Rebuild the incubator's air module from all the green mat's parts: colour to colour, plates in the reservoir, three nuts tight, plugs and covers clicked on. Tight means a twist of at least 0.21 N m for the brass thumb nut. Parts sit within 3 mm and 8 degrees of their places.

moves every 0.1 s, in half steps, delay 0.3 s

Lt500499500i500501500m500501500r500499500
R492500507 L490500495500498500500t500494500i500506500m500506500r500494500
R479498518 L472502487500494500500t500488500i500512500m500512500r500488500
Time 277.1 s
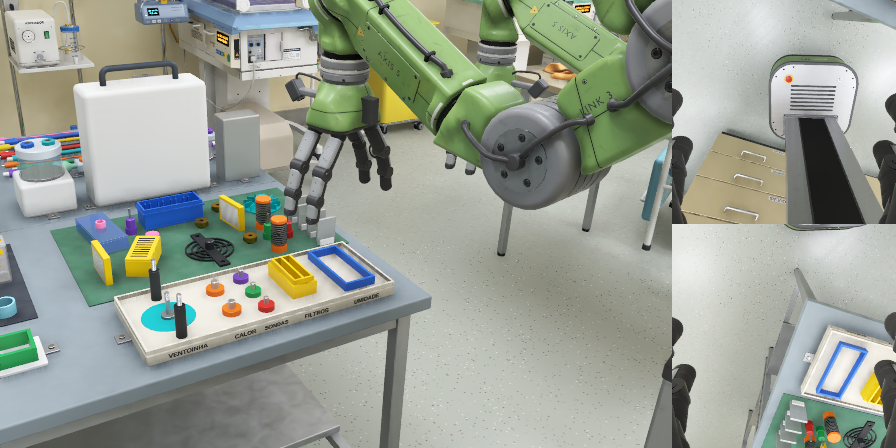C525 R563595525500600500435500424126t518426647i518574647m482574647r482426647e620555478 L503587462500600500565500576126t518574647i518426647m482426647r482574647e550552408

R460498536 L443502478500488500500t500488500i500512500m500512500r500488500
R440500552 L415502472500482500500t500491500i500511500m500511500r500489500
R429500562500502500500 L398504465500480500500t500494500i500511500m500511500r500489500
R428498565 L424504473501486502500t500495500i500511500m500511500r500489500
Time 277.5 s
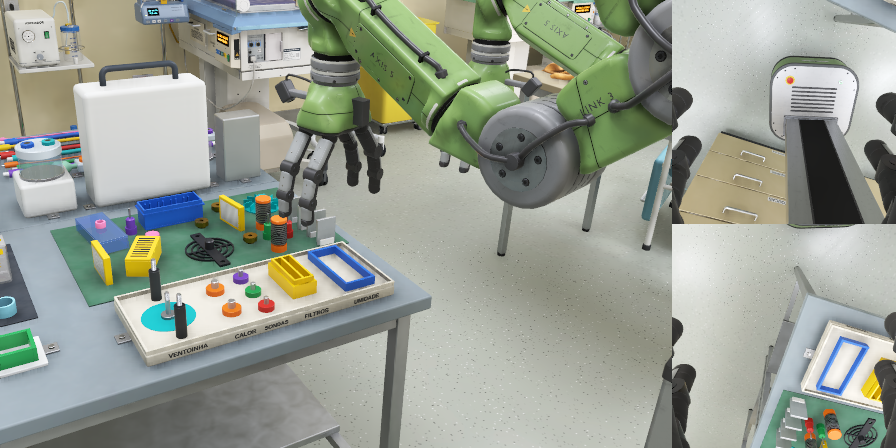C525 R560594528500600500435500424126t518426647i518574647m482574647r482426647e618555481 L499588460500600500563500578114t518565647i518435647m482435647r482565647e549552409

R447496547 L468500488499494503500t500495500i500511500m500511500r500489500
R479498518 Lt500494500i500511500m500511500r500489500
L508496497t500493500i500504500m500504500r500496500
Lt500492500i500504500m500504500r500496500
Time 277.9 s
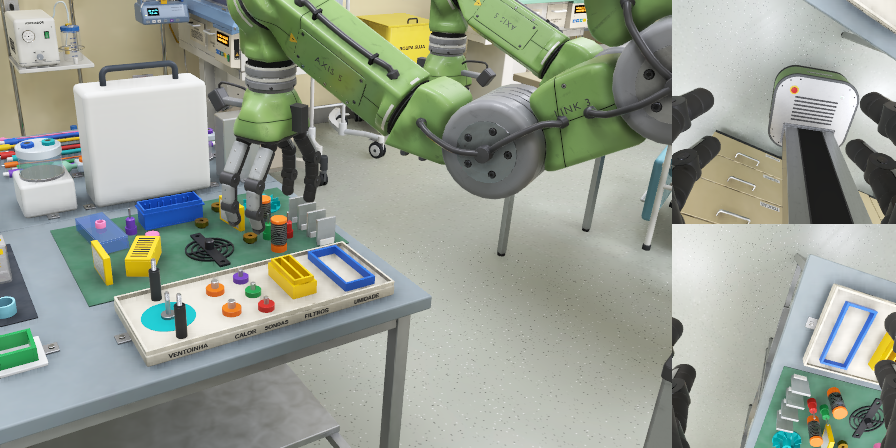C525 R545595541501600499434500425126t518426647i518574647m482574647r482426647e603554493 L481589455501600500553499585092t518556647i518448647m482448647r482552647e542552414

Lt500491500i500504500m500504500r500496500
Lt500498500i500508500m500508500r500492500
R496500501 Lt500482498i500532494m500532494r500468494
L498500501t500499500i500501500m500501500r500499500
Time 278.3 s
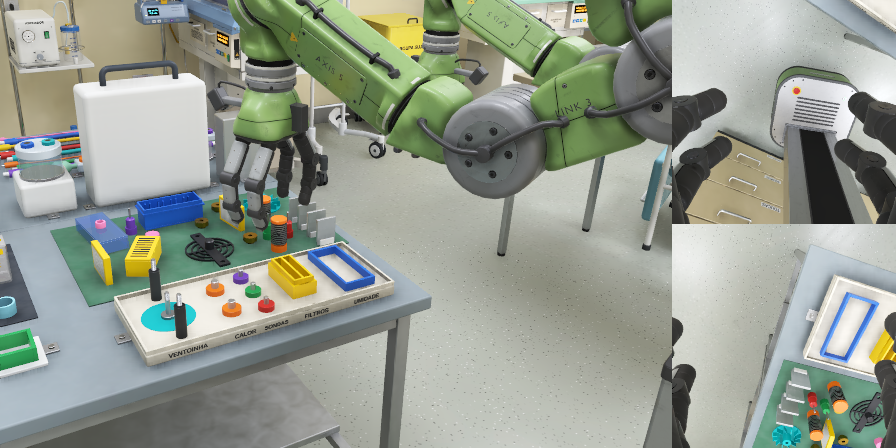C525 R545594542500600500434500425126t518426647i518574647m482574647r482426647e600555495 L482588454500600500553500585077t518548647i518455647m482455647r482545647e542552414

Lt500495500i500502500m500502500r500498500
Lt500505500i500484502m500484502r500516502
R504498499 Lt500502500
hold
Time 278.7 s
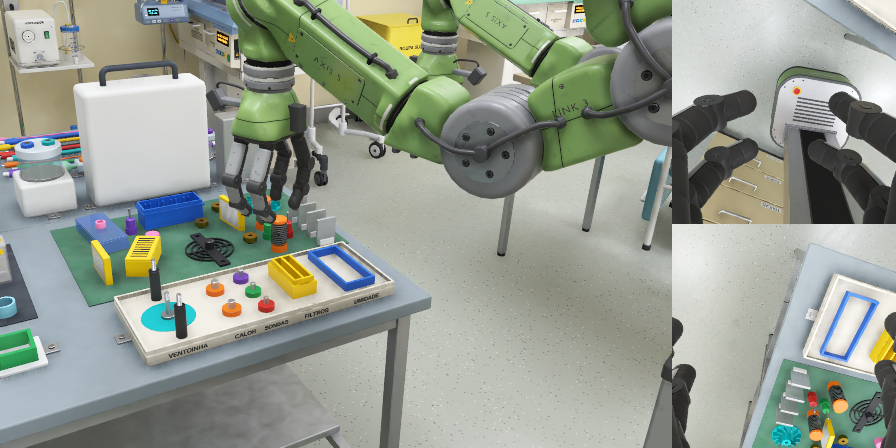C525 R544595543501600499434500425126t518426647i518574647m482574647r482426647e600555495 L481589455500600500553500585051t518538647i518471646m482471646r482529646e541552414

hold
L500500500 B500498500
B501493502
B502484504
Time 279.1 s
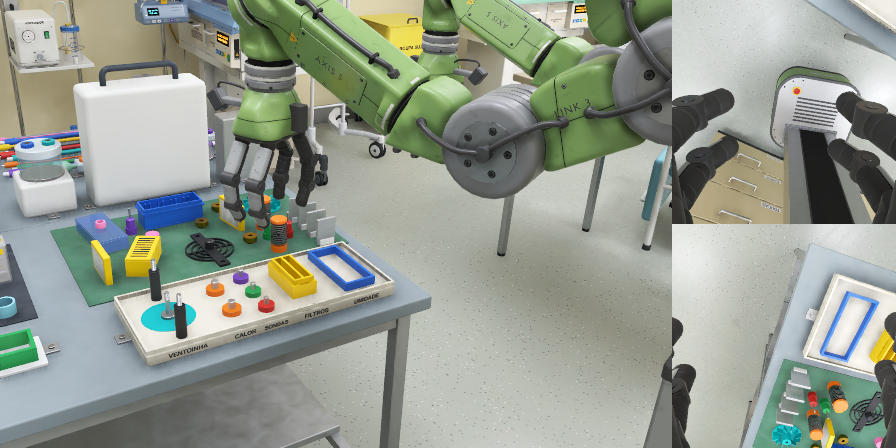C525 R544595542500600500434500425126t518426647i518574647m482574647r482426647e600555495 L481588454500600500553500585066t518541647i518459647m482459647r482541647e541552414

B504474506
B505465508
B506458509
B507452511
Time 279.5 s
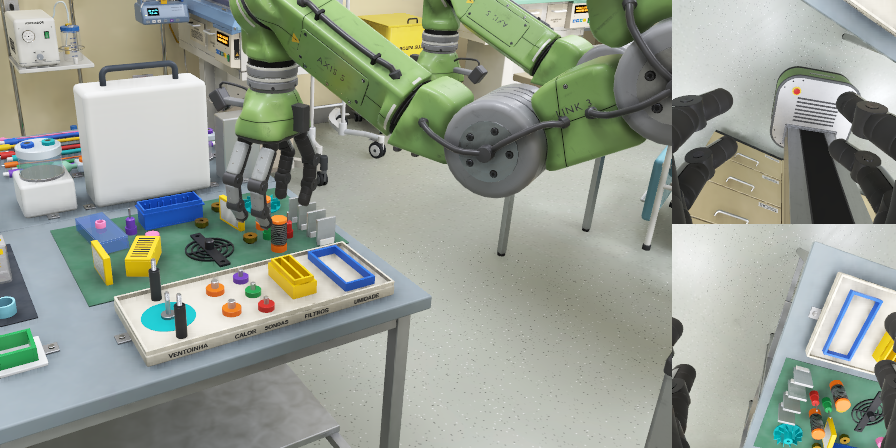C525 R545594545501600500435501424126t518426647i518574647m482574647r482426647e601555498 L483589456500600500552500585066t518541647i518459647m482459647r482541647e543552417

B508448512
B508444513
B509441514
B509440514
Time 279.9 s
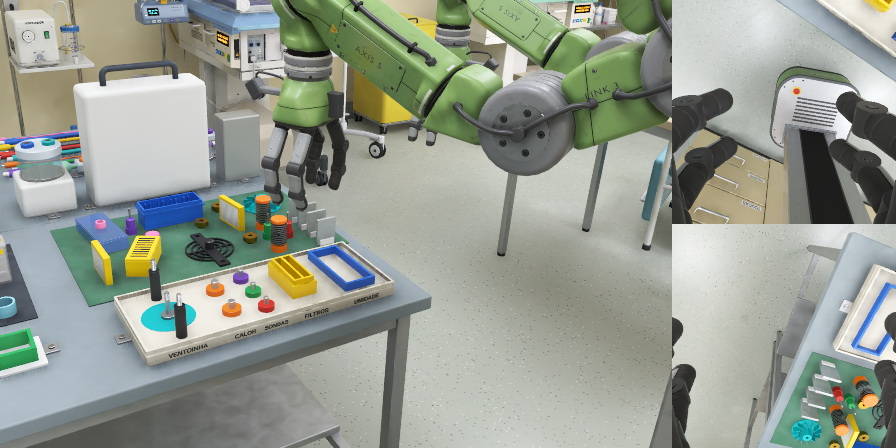C525 R553595561500600500437500422126t518426647i518574647m482574647r482426647e609555514 L494588471500600500550500587066t518541647i518459647m482459647r482541647e553552431

B509440514
B508442514
B508445513
B507450511
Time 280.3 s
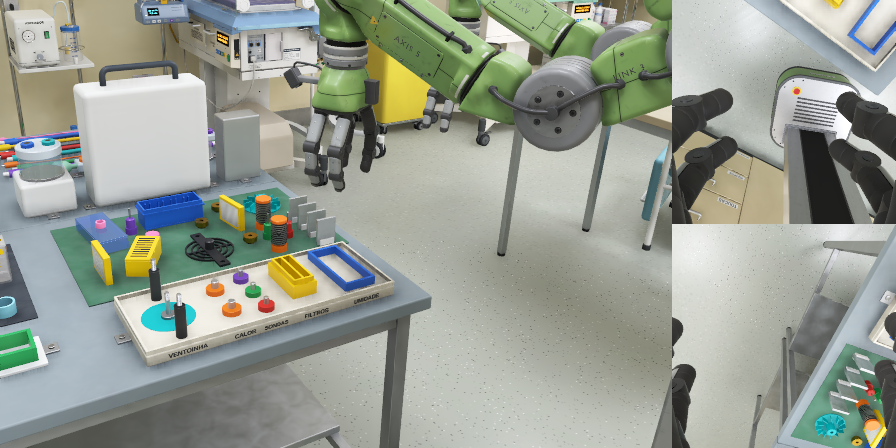C525 R561595581501600500441500420126t518426647i518574647m482574647r482426647e619555536 L506589488500600500546500589066t518541647i518459647m482459647r482541647e567552451

B506456510
B505462509
B505470507
B504479505
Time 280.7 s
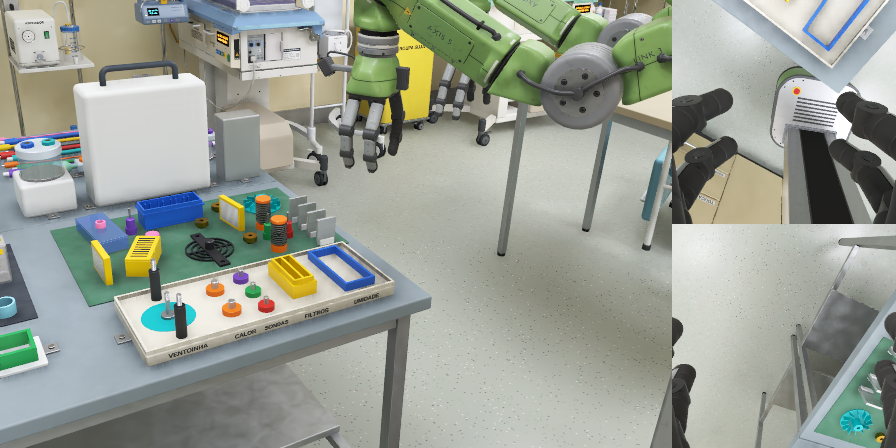C525 R569595601500600499444500417126t518426647i518574647m482574647r482426647e629555558 L517588506500600499542501591066t518541647i518459647m482459647r482541647e580552471

B502487503
hold
B502497501
B506494502
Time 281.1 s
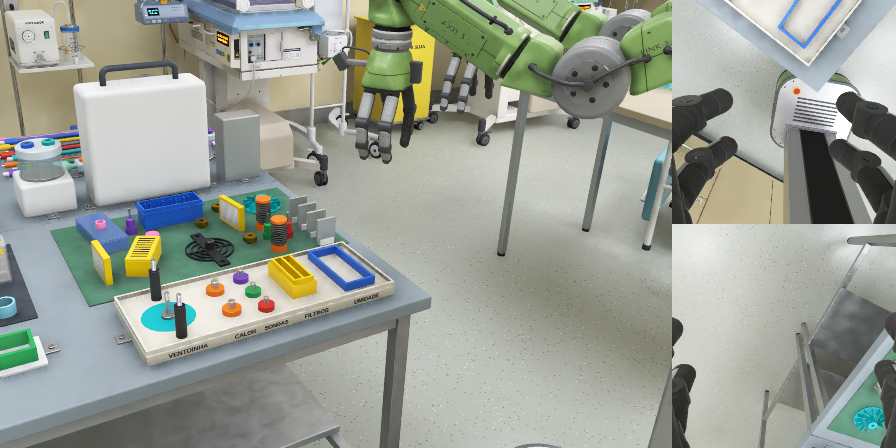C525 R572595611500600499445500416126t518426647i518574647m482574647r482426647e633555570 L522588515500600499541501591066t518541647i518459647m482459647r482541647e586552482

B510489503
B514484503
B518480504
B522476505
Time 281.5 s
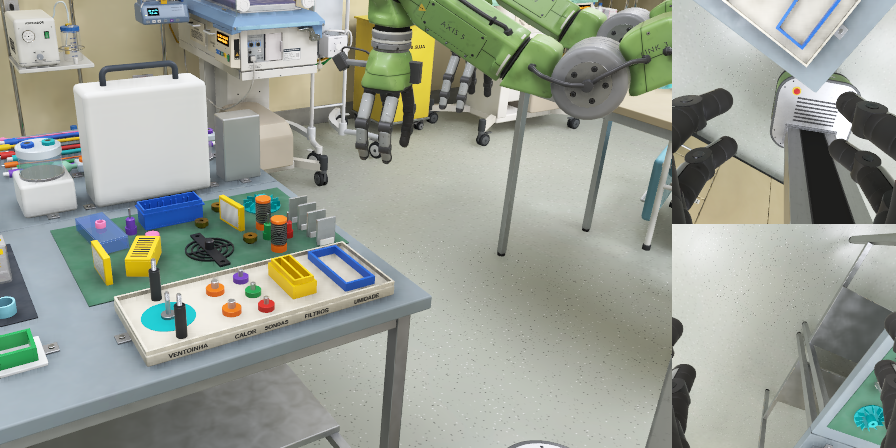C525 R571594611500600500446500416126t518426647i518574647m482574647r482426647e633555573 L521588515500600500540500592066t518541647i518459647m482459647r482541647e587552484

B525472507
B528469508
B531466508
B534463508
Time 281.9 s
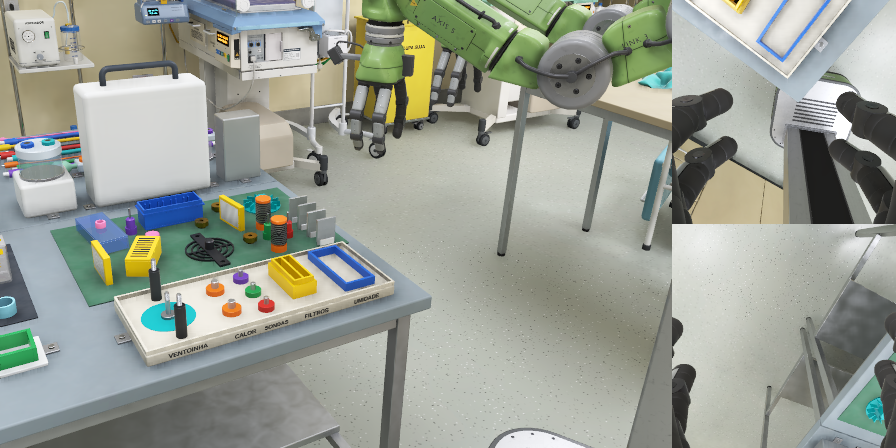C525 R567595624500600500447500415126t518426647i518574647m482574647r482426647e630555584 L519588527500600500539500592066t518541647i518459647m482459647r482541647e585552495

B537460509
B539457510
B541455511
B544452511
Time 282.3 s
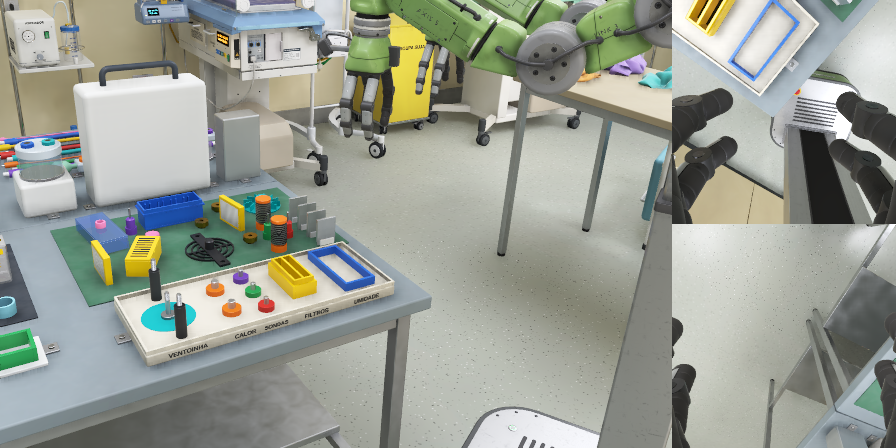C525 R561594642501600500449500414126t518426647i518574647m482574647r482426647e625555604 L515589544500600500537500593066t518541647i518459647m482459647r482541647e582552514

B546450511
B547449512
B547449513
B548448513
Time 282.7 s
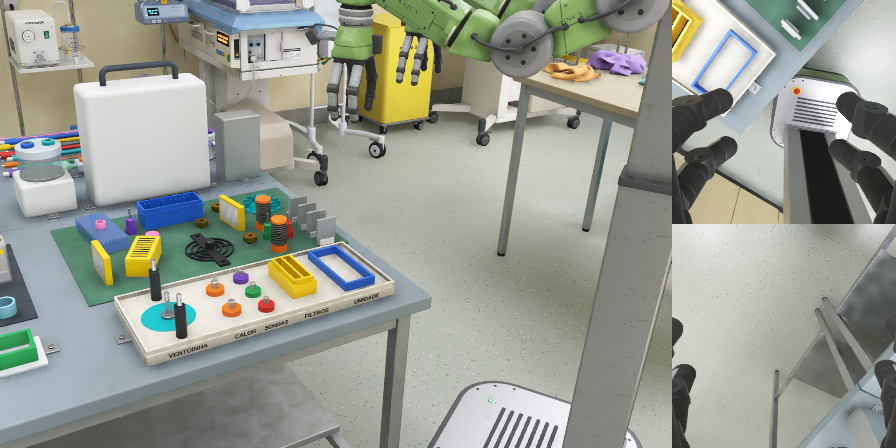C525 R551595667501600500452500412126t518426647i518574647m482574647r482426647e617555630 L509588568500600500533500594066t518541647i518459647m482459647r482541647e577552538

B549446512
B549446512
B549447512
B549447513
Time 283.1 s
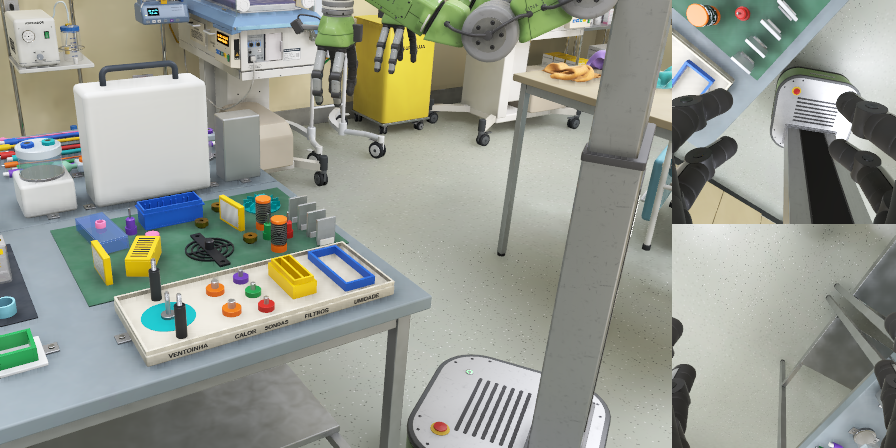C525 R540595695501600500455500410126t518426647i518574647m482574647r482426647e607555659 L501589594500600500530500595066t518541647i518459647m482459647r482541647e570552566

B548448512
B547449512
B546451512
B544452511
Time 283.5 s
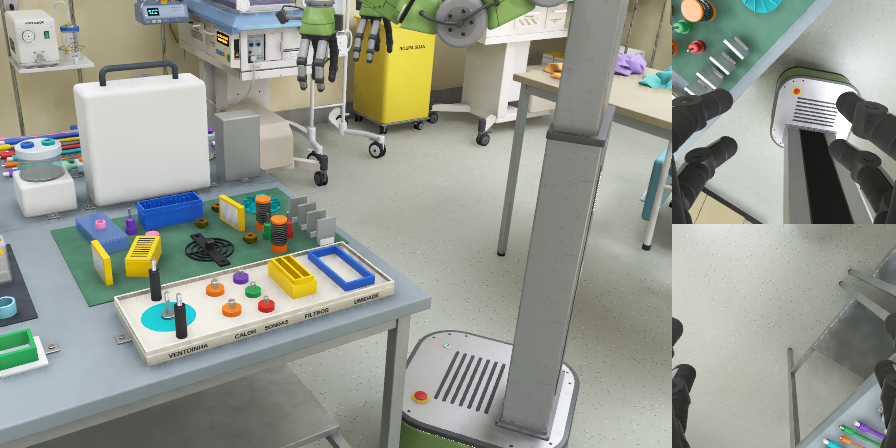C525 R527595723501600500459500409126t518426647i518574647m482574647r482426647e596555690 L492589620500600500526500597066t518541647i518459647m482459647r482541647e563552595

B542454510
B539456510
B537459510
B534463509
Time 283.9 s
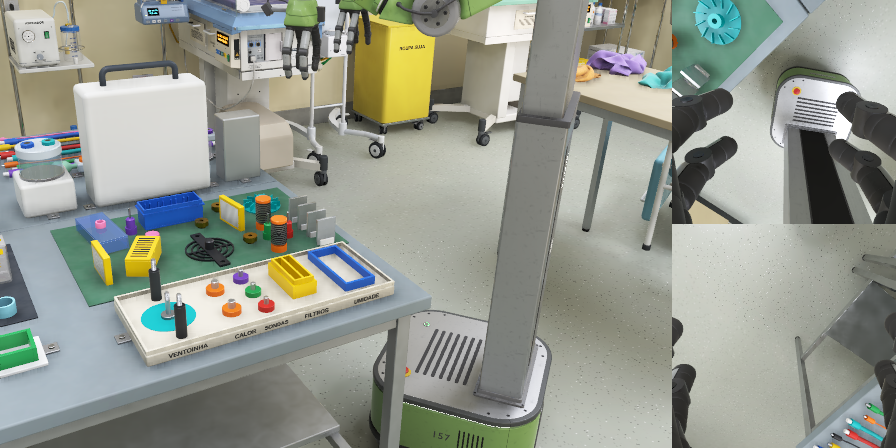C525 R514595748501600500462500407126t518426647i518574647m482574647r482426647e584555718 L483589644500600500523500597066t518541647i518459647m482459647r482541647e554552622

B532466508
B529469507
B525472507
B522476506
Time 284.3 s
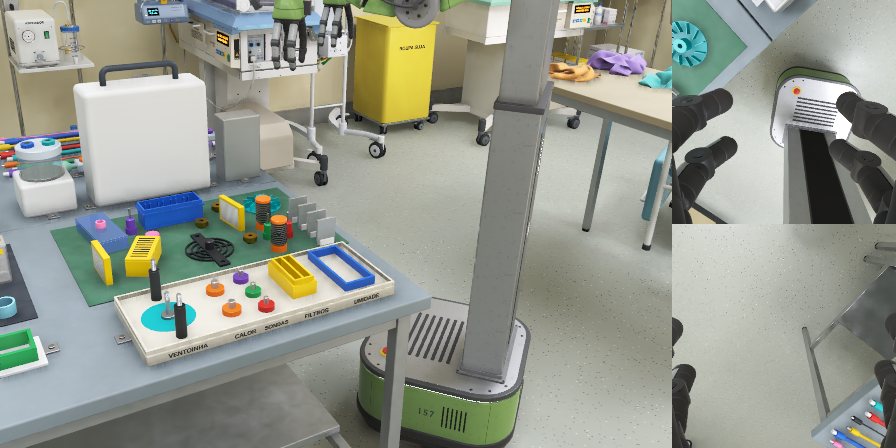C525 R504595768501600500465500406126t518426647i518574647m482574647r482426647e574555740 L476588663500600499520501598066t518541647i518459647m482459647r482541647e547552644

B518480505
B515484503
B511488503
B507492502
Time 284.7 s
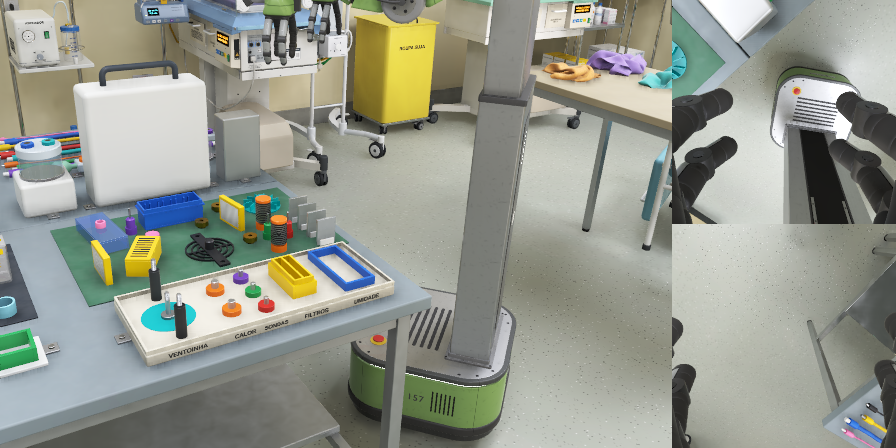C525 R496595781501600500467500406126t518426647i518574647m482574647r482426647e566555755 L470589676500600499518501598066t518541647i518459647m482459647r482541647e541552658

hold
hold
hold
hold
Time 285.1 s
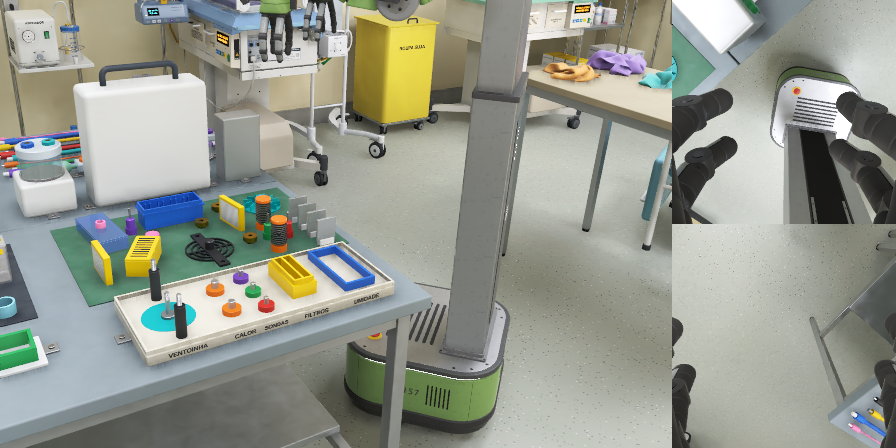C525 R493595786501600500467500405126t518426647i518574647m482574647r482426647e563555762 L467589681500600499517501598066t518541647i518459647m482459647r482541647e539552665

hold
hold
hold
hold
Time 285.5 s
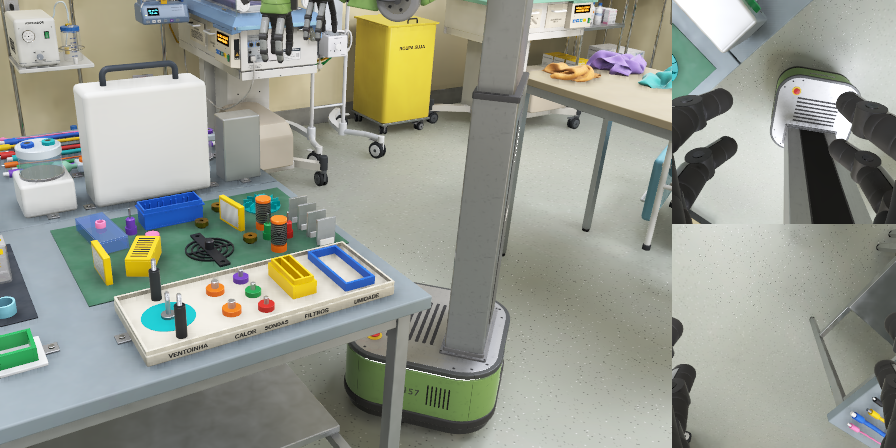C525 R493594785501600500467500406126t518426647i518574647m482574647r482426647e563555762 L468588679500600500517500598066t518541647i518459647m482459647r482541647e539552665

hold
hold
hold
R502504499 L502504499
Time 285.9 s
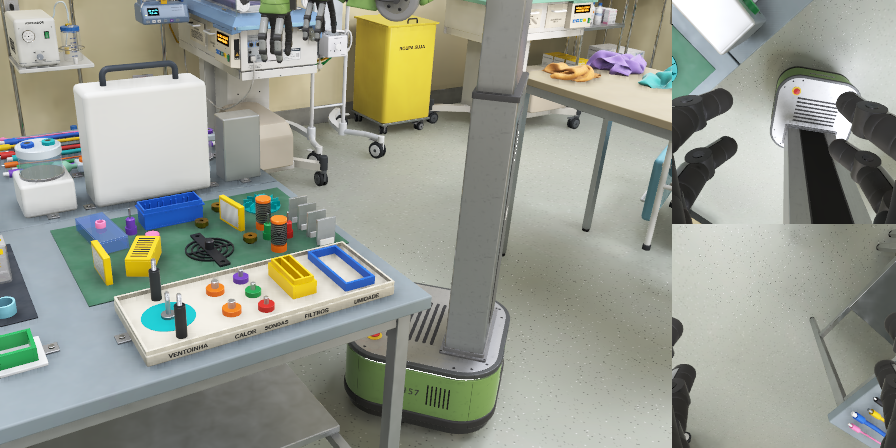C525 R493595785501600500467500406126t518426647i518574647m482574647r482426647e562555762 L467589680500600500517500598066t518541647i518459647m482459647r482541647e538552665

R500516500e498516501 L500516500e498516501
R500528500e498530501 L500528500e498530501
R502540499e500540500 L502540499e500540500
R502548499e502546499 L504548499e502548499
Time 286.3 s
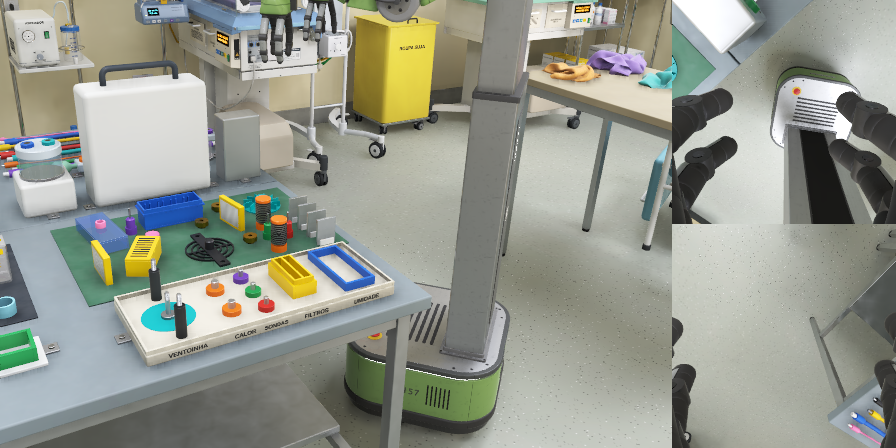C525 R493595785501600500467500406126t518426647i518574647m482574647r482426647e562555762 L468589680500600500517500598066t518541647i518459647m482459647r482541647e538553665

R504548499e500548500 L504548499e500548500
R502544499e500546500 L502544499e500544500
R502540499e498542501 L503540501e498542501
R502542499e500542500 L503542501e498544501
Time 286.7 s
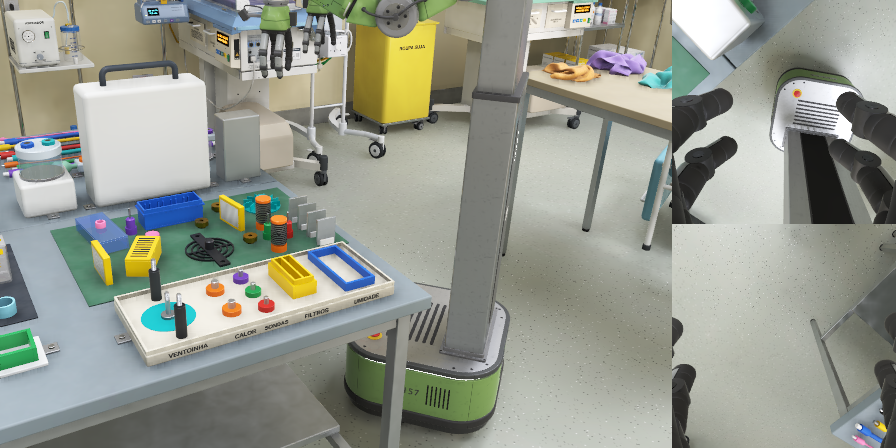C525 R493605785501600500467500405126t518426647i518574647m482574647r482426647e562563762 L468599680500600500517500599066t518541647i518459647m482459647r482541647e538561665

R502542499e500544500 L502542499e498544501
R502542499e498544501 L502544499e500544500
R502542499e498544501 L502544499e500544500
R502542499e500544500 L502542499e498542501
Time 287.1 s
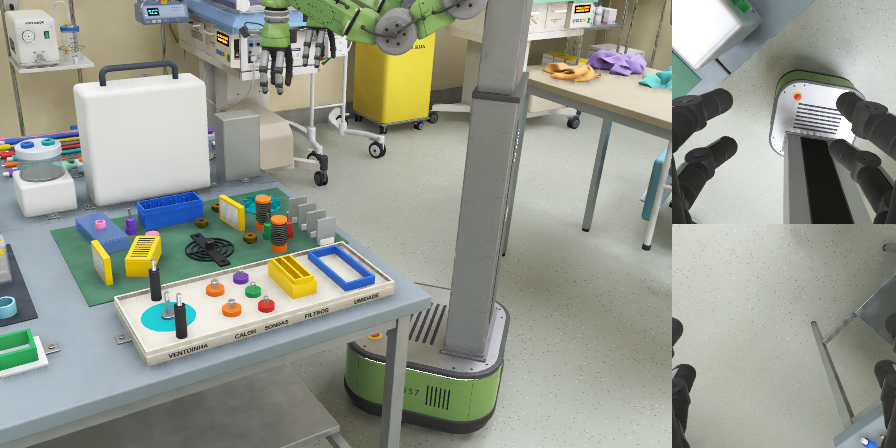C525 R493615785501600500467500405126t518426647i518574647m482574647r482426647e563573762 L468609680500600500517500598066t518541647i518459647m482459647r482541647e538571665

R503540501e500542500 L502540499e498542501
R503540501e498540501 L502538499e498540501
R502536499e498538501 L502534499e498538501
R502526499e498532501 L502526499e497532499
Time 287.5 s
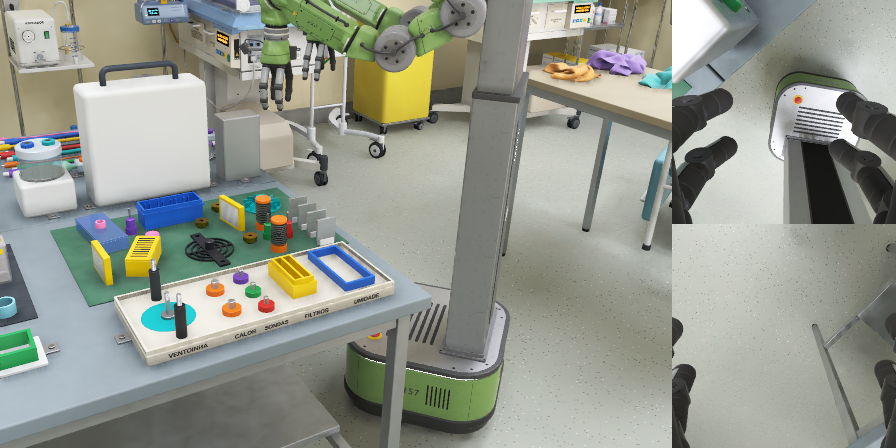C525 R493625785501600500467500405126t518426647i518574647m482574647r482426647e563583762 L468619680500600500517500599066t518541647i518459647m482459647r482541647e538581665

R502514499e497520499 L502514499e497518499
Re497508499 L502504499e497506499
hold
hold
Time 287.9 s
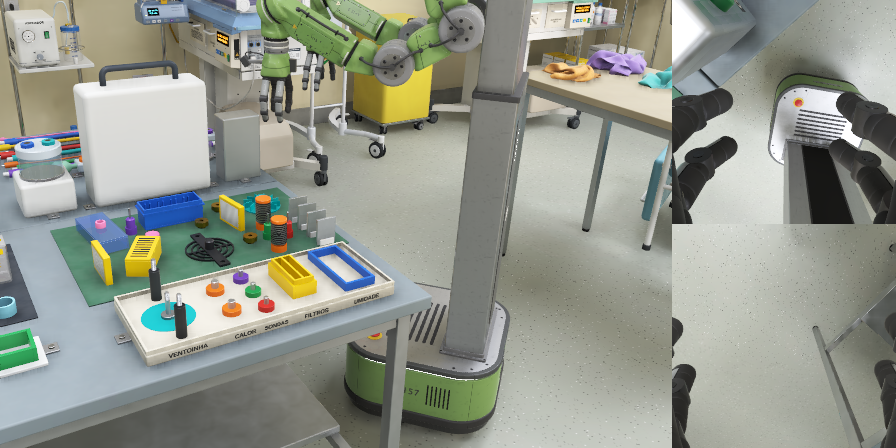C525 R493632785501600500467500406126t518426647i518574647m482574647r482426647e562591762 L468626680500600500517500599066t518541647i518459647m482459647r482541647e538589665

hold
L502478499
L502462499501500502500
L502474499
hold
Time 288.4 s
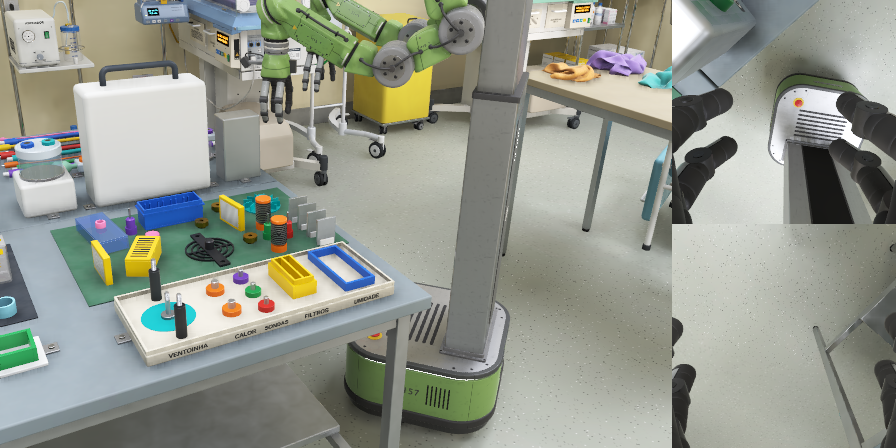C525 R493632785501600500467500405126t518426647i518574647m482574647r482426647e562592762 L468625680500600500517500598066t518541647i518459647m482459647r482541647e538590665

hold
hold
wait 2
L504498500
L506498500
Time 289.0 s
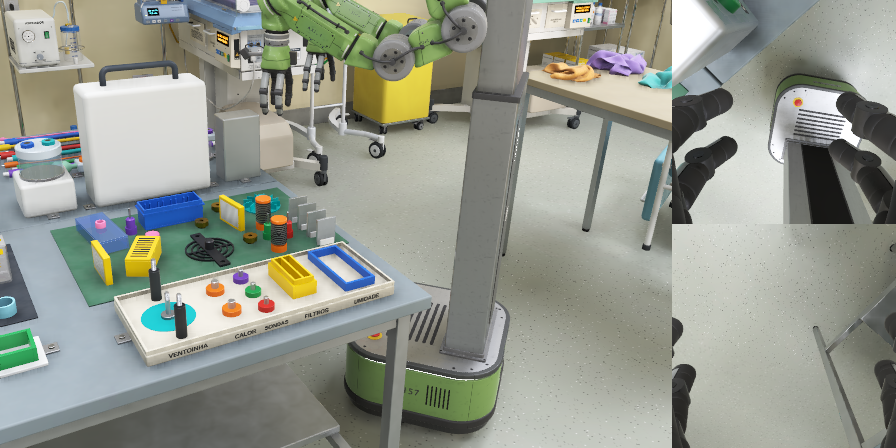C525 R493632785501600500467500406126t518426647i518574647m482574647r482426647e562592762 L467621680499600500517500598066t518541647i518459647m482459647r482541647e538586665

hold
hold
hold
hold
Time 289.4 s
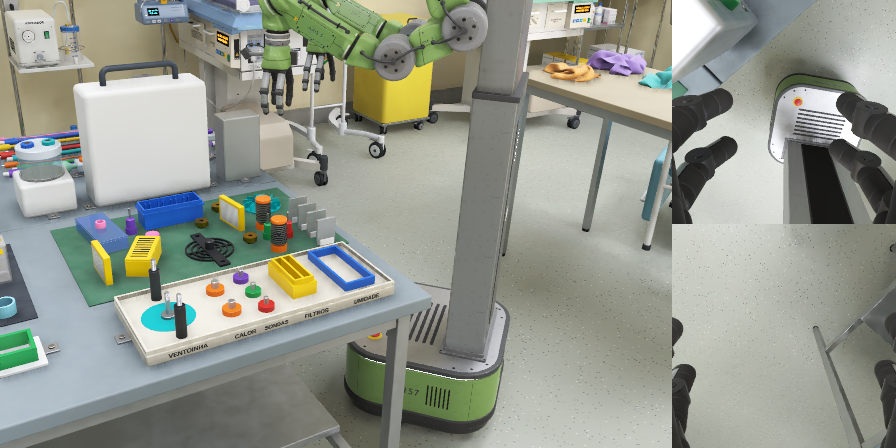C525 R493632785501600500467500406126t518426647i518574647m482574647r482426647e562592762 L468621680499600500517500598066t518541647i518459647m482459647r482541647e539586665

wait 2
L493500515
L481498530
L464494546
L449488551500496500500
L434476540500490500500
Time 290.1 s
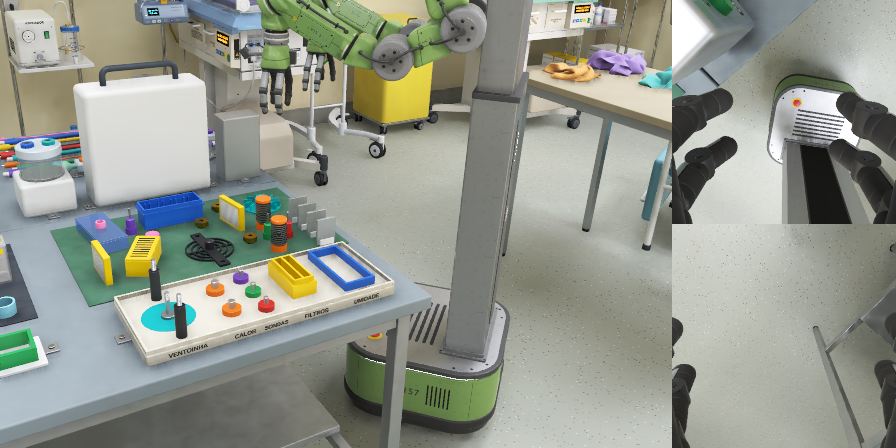C525 R493632785501600500467500406126t518426647i518574647m482574647r482426647e562592762 L467621682500600500517500598067t518541647i518459647m482459647r482541647e538586666

L426468514500484500500
L432468478501482502500
L444474446501480504500
L463482422501480502500
